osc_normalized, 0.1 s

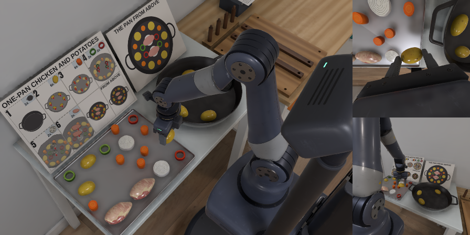R 398 77 959, 0 1 -100, 29 -96 -1, 58. Base. Camera -67 578 2072, 36 -43 -83, -75 -66 1

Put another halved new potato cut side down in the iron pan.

[-0.013, -0.145, -0.001, 0.003, -0.005, 0.023, -0.01, 0.000, 0.000, 0.000]
